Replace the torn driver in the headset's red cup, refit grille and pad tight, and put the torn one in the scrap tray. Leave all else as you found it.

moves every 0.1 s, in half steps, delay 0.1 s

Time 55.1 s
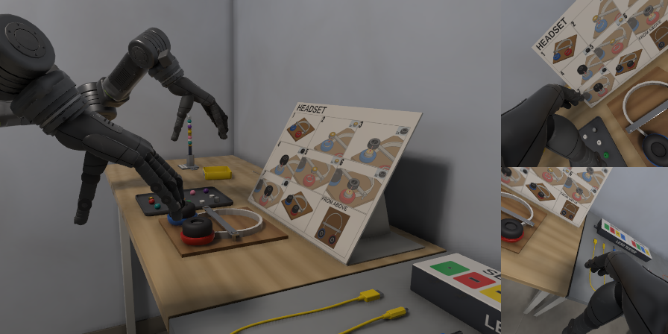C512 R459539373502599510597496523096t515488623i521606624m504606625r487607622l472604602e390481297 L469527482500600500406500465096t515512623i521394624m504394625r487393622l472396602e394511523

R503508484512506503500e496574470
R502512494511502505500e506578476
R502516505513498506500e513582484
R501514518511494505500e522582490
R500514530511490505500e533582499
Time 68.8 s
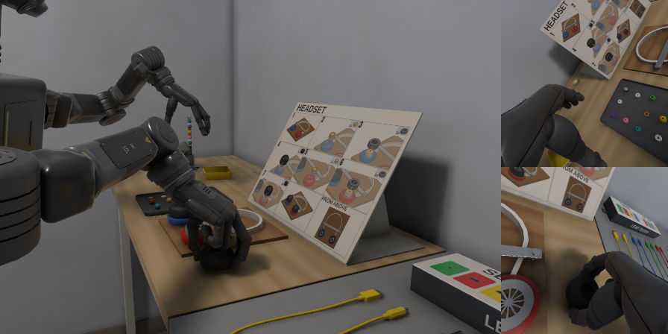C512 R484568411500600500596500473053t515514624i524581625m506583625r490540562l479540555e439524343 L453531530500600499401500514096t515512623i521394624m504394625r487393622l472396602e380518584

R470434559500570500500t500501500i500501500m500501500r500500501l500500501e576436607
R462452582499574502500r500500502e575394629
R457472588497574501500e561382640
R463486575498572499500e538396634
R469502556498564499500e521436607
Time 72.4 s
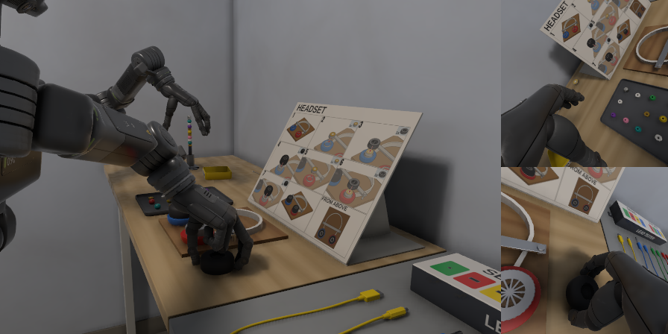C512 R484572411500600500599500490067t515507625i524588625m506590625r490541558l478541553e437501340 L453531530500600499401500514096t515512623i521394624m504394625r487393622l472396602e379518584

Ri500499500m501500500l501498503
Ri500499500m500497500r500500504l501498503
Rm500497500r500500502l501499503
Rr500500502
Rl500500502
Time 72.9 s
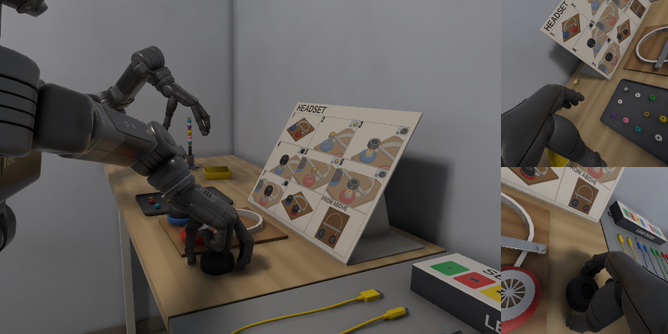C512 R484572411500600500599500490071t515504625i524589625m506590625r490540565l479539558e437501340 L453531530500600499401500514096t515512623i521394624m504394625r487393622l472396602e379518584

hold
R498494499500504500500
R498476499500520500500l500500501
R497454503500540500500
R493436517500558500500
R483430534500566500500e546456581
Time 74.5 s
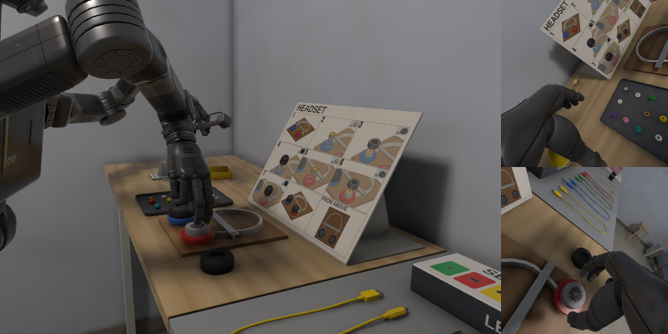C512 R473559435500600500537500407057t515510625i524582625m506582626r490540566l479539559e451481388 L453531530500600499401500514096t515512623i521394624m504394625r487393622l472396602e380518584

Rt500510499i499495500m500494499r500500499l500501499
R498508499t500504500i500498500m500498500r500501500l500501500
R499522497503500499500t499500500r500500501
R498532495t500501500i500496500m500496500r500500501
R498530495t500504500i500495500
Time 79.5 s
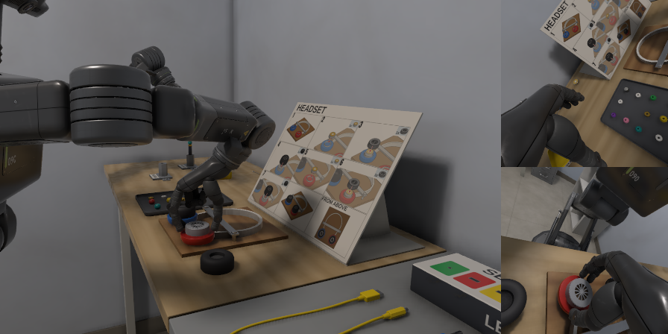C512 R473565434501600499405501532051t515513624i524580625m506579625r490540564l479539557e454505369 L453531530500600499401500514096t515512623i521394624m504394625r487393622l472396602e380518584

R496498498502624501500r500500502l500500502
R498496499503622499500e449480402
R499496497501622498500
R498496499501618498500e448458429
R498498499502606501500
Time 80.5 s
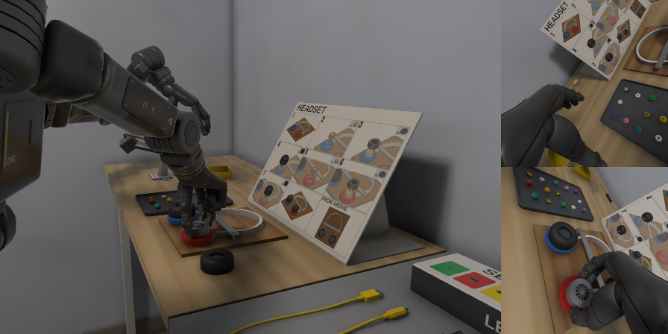C512 R473565434500600499543501590050t515514624i524579625m506579625r490540566l479539559e436483347 L453531530500600499401500514096t515512623i521394624m504394625r487393622l472396602e380518584

R497498501500558500500e503506499
R498498499500568500500e513546490
R501498498501580498500e523566492
R503496499501592498500e534570513
R500498500501606498500
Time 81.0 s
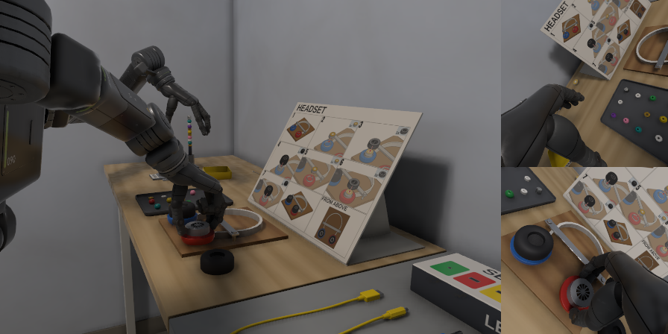C512 R473565434499600500587501549050t515514624i524579625m506579625r490540566l479539559e440492347 L453531530500600499401500514096t515512623i521394624m504394625r487393622l472396602e380518584

R500498500500616500500
R500498500500620500500
R498498499498620499500e548488615
R496498498498622499500e540486620
R498498499498622499500e530490607
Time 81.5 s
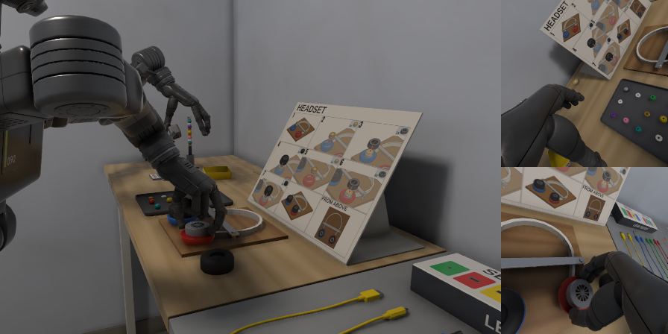C512 R473565434500600501588500453050t515514624i524579625m506579625r490540566l479539559e452493370 L453531530500600499401500514096t515512623i521394624m504394625r487393622l472396602e380518584

R498498499499622502500e516476603
R496498498499606502500t500504500i500496500m500496500e505464589
R498496499498564499500t500505500i500495500
R498498499500526500500i500495500m500495500e497482527
Rt500504500i500495500m500501500
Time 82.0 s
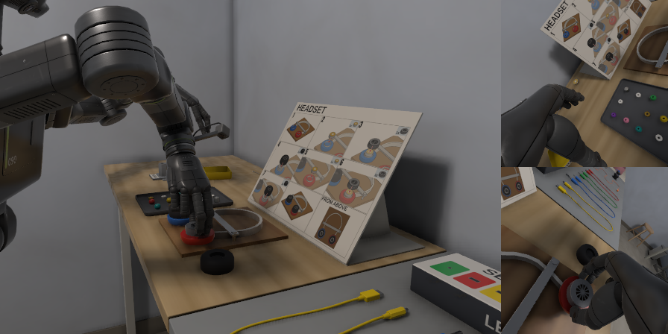C512 R473565434500600500537500407044t515517624i524576626m506576625r490540566l479539559e454488387 L453531530500600499401500514096t515512623i521394624m504394625r487393622l472396602e380518584

Rt501512498i499494499m500494499r500500499
Rt503530492i499486497m500486496r500500497l500500498
Rt505545482i498477493m499478492
R497498497500496500500t505543483r500500497l501500497
R499498497500462500500t504541485i497477494m499479493r500500497
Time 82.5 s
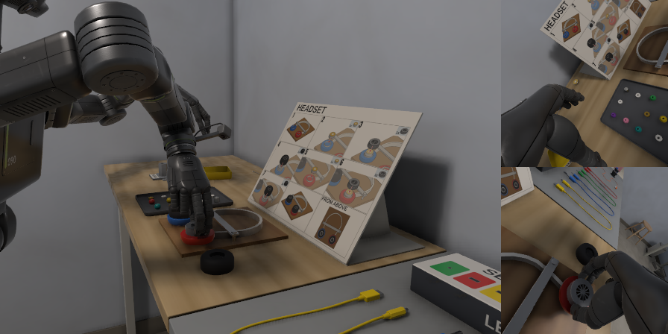C512 R473565434500600500538500407039t515520624i525574625m506575625r490540563l479539557e453487387 L453531530500600499401500514096t515512623i521394624m504394625r487393622l472396602e380518584

R499498497500418500500t504538486i497479494m500480493l501501498
R499498497500388500500t503537487i497480495m500481494r500500497l500501498e483480429
R499498497500380500500t503537487m500482494l500500498
R499498497500380500500t503536488i498481496m500483495r500500497l500500498e470490404
R499498497500378500500l500501498
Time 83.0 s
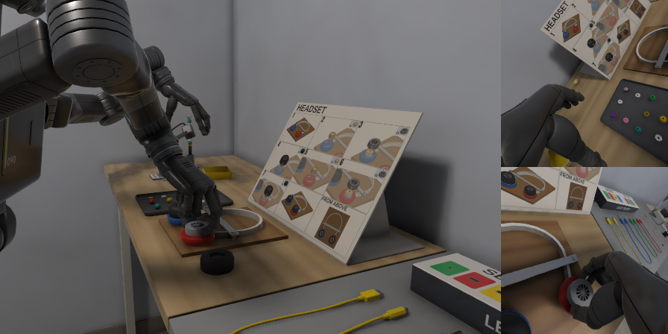C512 R473565435499600500595501468039t515520624i524574625m505575625r491540559l479540554e449484370 L453531530500600499401500514096t515512623i521394624m504394625r487393622l472396602e380518584

R499498497500380500500t503535489r499501498l500501498e456506391
R499498497502380501500
R499498497502390501500e453508417
R499500497502406501500t503534489r500501499l500501499e462488451
R499500497502418501500
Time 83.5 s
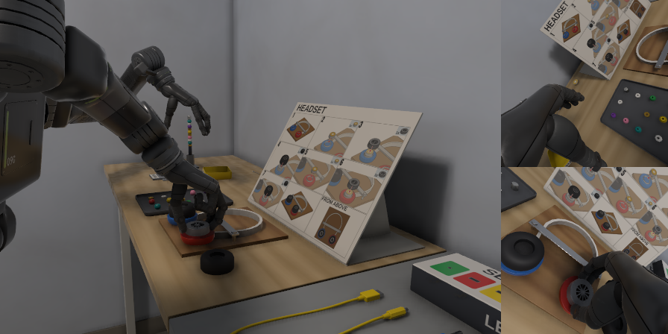C512 R473565434499600499581501559039t515520624i525574626m506575625r490541557l478541552e438484349 L453531530500600499401500514096t515512623i521394624m504394625r487393622l472396602e380518584

R499500497502428501500
R501498498502438501500i497482495m500483495r500501499
R501498498500444500500e501522487
R500498500500444500500e508558477
R501500498500438500500m500484495
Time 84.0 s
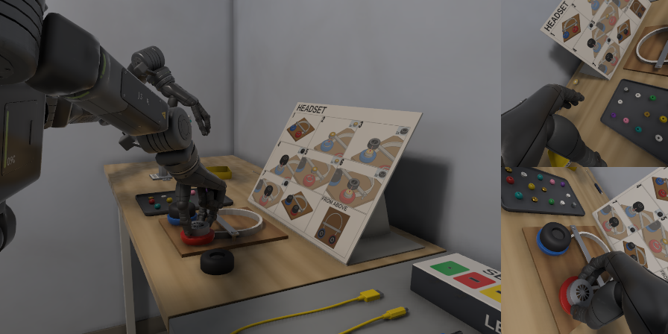C512 R473565434499600499539501592040t515519624i524573625m506574625r490542556l478542551e437487345 L453531530500600499401500514096t515512623i521394624m504394625r487393622l472396602e380518584

R501500498500430500500r500501500
R500498500501424498500
R498498499500414500500
R500498500500400500500
R500498500500386500500e550536570
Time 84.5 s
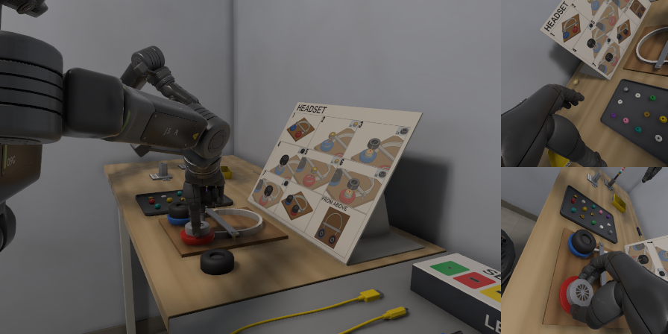C512 R473565434500600499473501596040t516519624i524574625m506574625r490543556l478542551e443502348 L453531530500600499401500514096t515512623i521394624m504394625r487393622l472396602e380518584

R500498500502378501500
R498498499500376500500e551514598
R498498499500378500500
R499498502498376499500e537500605
R497498501498376499500
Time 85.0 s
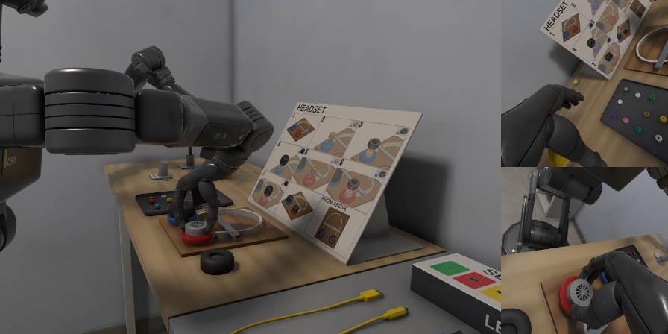C512 R473565434500600501404500527040t516519624i524574625m506574625r490543556l478542551e454506369 L453531530500600499401500514096t515512623i521394624m504394625r487393622l472396602e380518584

R497498501498392499500t500521495i499489498m500490497e520492585
R498498499497438501500t500504500i500498500m500498500
R498498499498476499500t499499500i500501500m500501500
Rt499499500i499502500m500502500
Rt499499500i499502500m500502500
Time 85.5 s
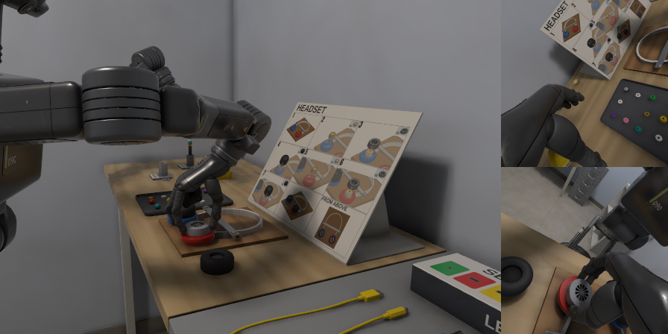C512 R473565434500600501402500478044t517517625i524576626m506576625r490543556l478542551e456505380 L453531530500600499401500514096t515512623i521394624m504394625r487393622l472396602e380518584

Rt499498500i500502500m500503500
Rt499495500i500505500m500505500r500499502l500499502
Rt499496500m500503500r500497504
Rt499499500i500502500m500501500r500498507l501498506
Ri500499500l500499503
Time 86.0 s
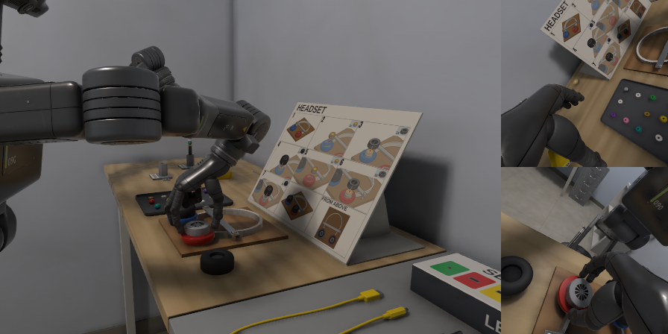C512 R473565434500600500402500478053t516512625i524581626m506580625r490541560l478541554e456505380 L453531530500600499401500514096t515512623i521394624m504394625r487393622l472396602e380518584

R499498497500516500500r500500504
R499498497500558500500r500500502l501499503
R499498497500600500500r500500502e486506433
R499498497500618500500t500501500r500500502l501499503
R499496497500622500500e464490402
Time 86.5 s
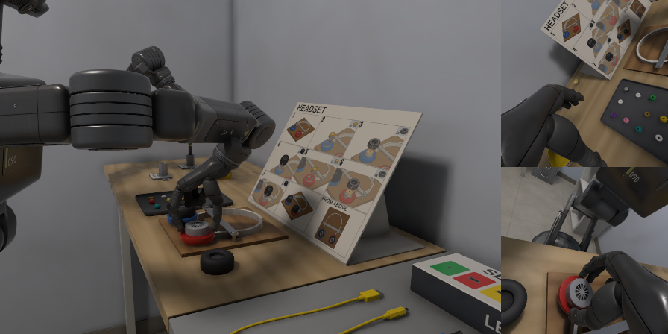C512 R473565434500600499405501532051t515514625i524579626m506580625r490541565l479539559e454506369 L453531530500600499401500514096t515512623i521394624m504394625r487393622l472396602e380518584

R496498498501622498500
R498496499501622498500e452482405
R498498499503622499500
R498496499503616499500e449466428
R498498499503602499500
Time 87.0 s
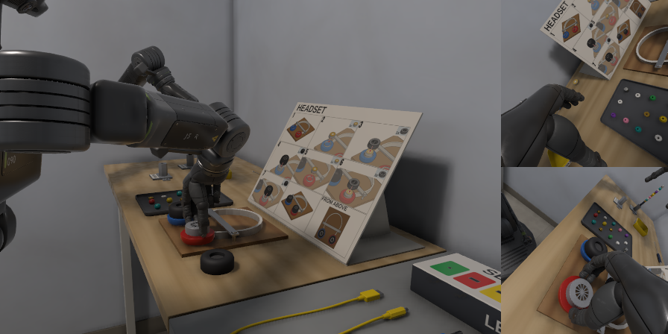C512 R473565434500600499478501598050t515514625i524579626m506580625r490541566l479539559e442501347 L453531530500600499401500514096t515512623i521394624m504394625r487393622l472396602e380518584

R498498499501586498500e467436475
R498498499501578498500
R498496499500570500500
R496498500502562501500
R498498499502560501500e495476507
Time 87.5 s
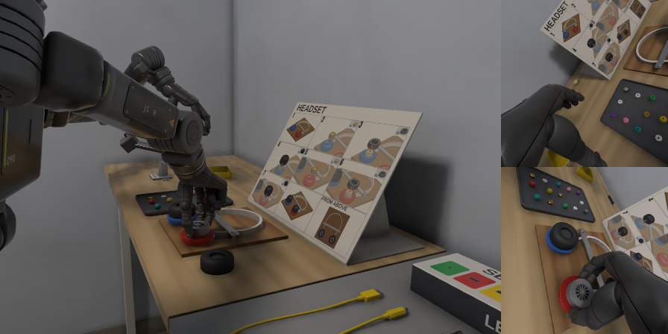C512 R473565434500600499541501591050t515514625i524579626m506580625r490541566l479539559e437486346 L453531530500600499401500514096t515512623i521394624m504394625r487393622l472396602e379518584

R498498499500562500500e503516497
R498500499500572500500e513548490
R500496500501582498500e522560501 Le500498500
R501496498501592498500
R503496499501604498500
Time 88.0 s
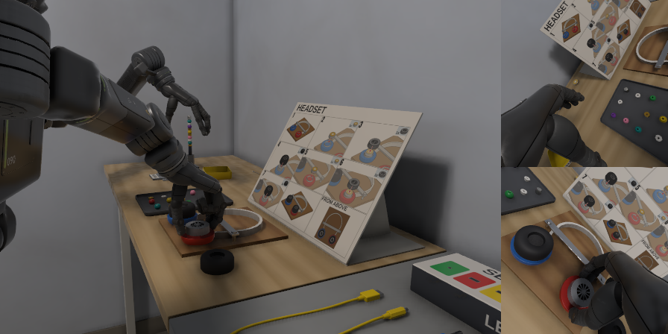C512 R473565434499600500591501542050t515514625i524579626m506580625r490541566l479539559e440494346 L453531530500600499401500514096t515512623i521394624m504394625r487393622l472396602e380518584

R500498500500614500500
R499498502500620500500e556494612
R497498501498622499500e550484620
R498498499498624499500e541490620
R498498499497622501500e529488609
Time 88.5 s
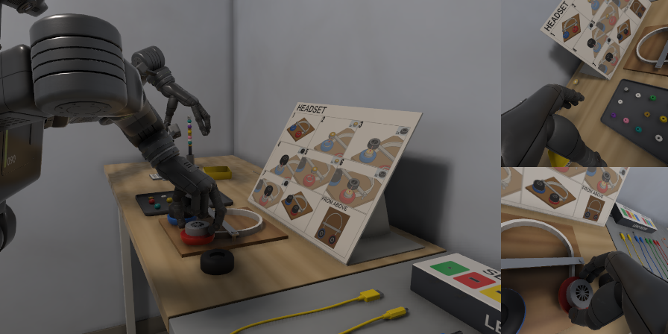C512 R473565434500600501588500453050t515514625i524579626m506580625r490541566l479539559e452493370 L453531530500600499401500514096t515512623i521394624m504394625r487393622l472396602e380518584

R498498499499622502500e515472600
R497498497497606501500t500504500i500495500m500495500e503458589
R497498497498564499500t500505500
R499498497500526500500i500495500m500495500
Rt499501500i500499500m500499500
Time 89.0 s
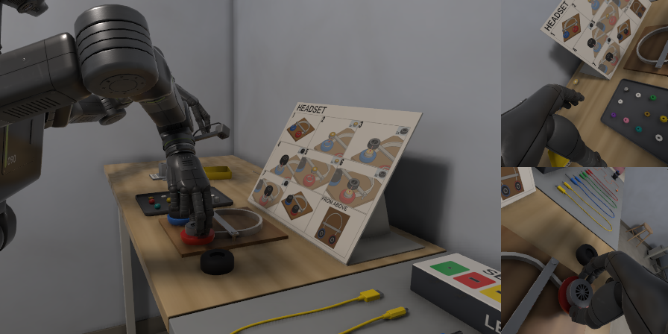C512 R473565434500600500537500407044t515517625i524576626m506576626r490541566l479539559e454488386 L453531530500600499401500514096t515512623i521394624m504394625r487393622l472396602e380518584

Rt500510498i499494499m500495498r500500499
R498498499t502524495i499489498m500489497r500500497l500501498
Rt503535489i498483496m499484495
R498498499500496500500r500500497l501500497
R499498497500462500500t503534489i498481495m499482494r500500497l501500498e494486489
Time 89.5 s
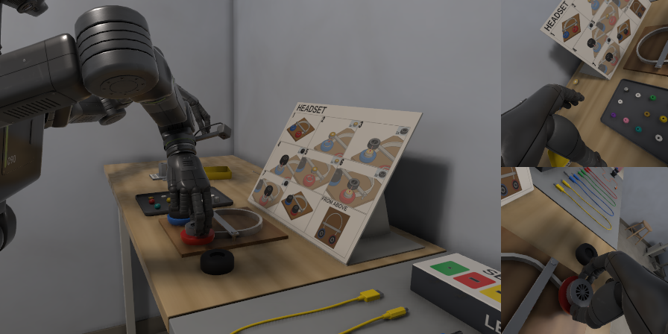C512 R473565434500600500539500408040t515520624i523575625m505575625r490541563l479539557e454488386 L453531530500600499401500514096t515512623i521394624m504394625r487393622l472396602e380518584

R499498497500418500500l501500498
R499498497500388500500r500500497l500500498
R499498497502382501500e477486413
R499498497502380501500i498482496r500500497l500500498
R499498497500380500500e462498392
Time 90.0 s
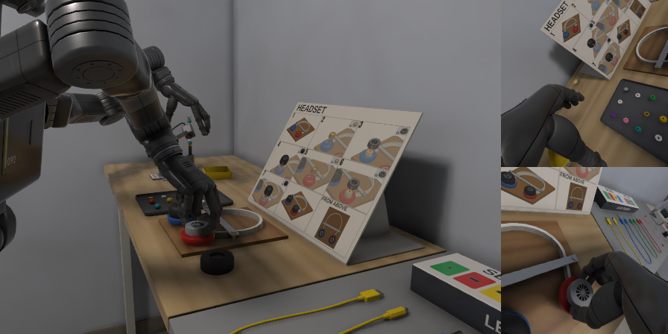C512 R473565434499600500595501468040t516519624i524574625m505574625r491540559l479539554e449484370 L453531530500600499401500514096t515512623i521394624m504394625r487393622l472396602e380518584

R499498497500378500500r499501498l500501498
R499498497500380500500e450508395
R499498497503392499500
R499498497502408501500r500501499l500501499e462488451
R499498497502418501500
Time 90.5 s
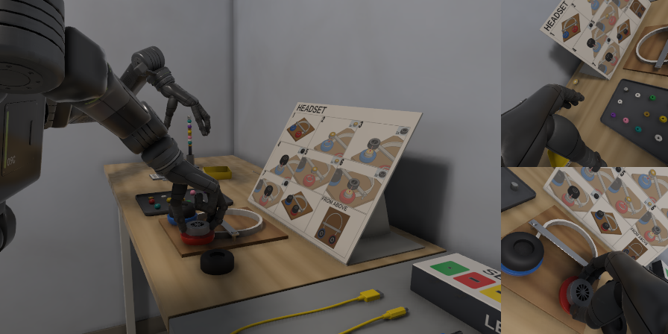C512 R473565434500600499581501559040t516519624i523574625m505574625r490541557l479541552e438485348 L453531530500600499401500514096t515512623i521394624m504394625r487393622l472396602e380518584

R498498499500428500500
R499498497502436501500t502534489m501483495r500501499l500501499
R500498500500442500500e501524487
R500498500500442500500e508560477
R500498500500436500500e514590478
